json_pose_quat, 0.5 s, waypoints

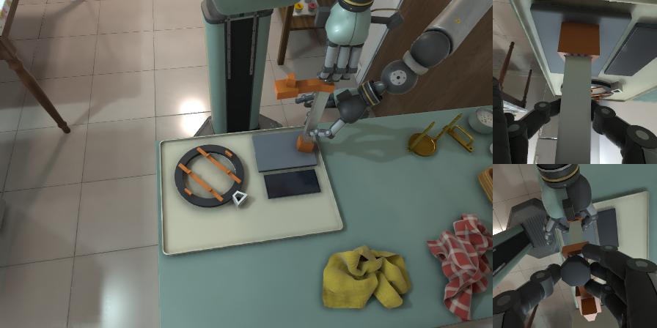R 399 58 330, 0 0 -100, 96 -27 0, 29, tips 0 -23 145, 23 16 146, 0 24 146, -23 17 146. L 402 60 123, -10 -73 -68, 99 -13 -1, 16, tips 0 18 144, 23 -87 142, 0 -15 146, -23 -78 145. Base. Camera 827 -274 806, -46 17 -87, 28 96 4
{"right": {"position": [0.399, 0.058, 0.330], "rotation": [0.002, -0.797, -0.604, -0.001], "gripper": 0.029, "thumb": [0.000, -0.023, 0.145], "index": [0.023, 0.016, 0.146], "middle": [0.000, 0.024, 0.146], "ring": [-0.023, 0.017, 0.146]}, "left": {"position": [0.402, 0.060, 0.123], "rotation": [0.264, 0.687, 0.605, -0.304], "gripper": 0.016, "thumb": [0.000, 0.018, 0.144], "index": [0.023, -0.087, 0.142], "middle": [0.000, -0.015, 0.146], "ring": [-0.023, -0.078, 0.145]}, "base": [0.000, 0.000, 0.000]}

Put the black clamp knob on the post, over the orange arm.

{"right": {"position": [0.402, 0.059, 0.325], "rotation": [0.004, -0.987, -0.163, 0.005], "gripper": 0.014, "thumb": [0.000, -0.014, 0.143], "index": [0.023, 0.013, 0.145], "middle": [0.000, 0.015, 0.145], "ring": [-0.023, 0.015, 0.145]}, "left": {"rotation": [0.263, 0.687, 0.605, -0.304], "gripper": 0.001, "thumb": [0.000, 0.007, 0.140], "index": [0.023, -0.089, 0.140], "middle": [0.000, 0.002, 0.138]}}
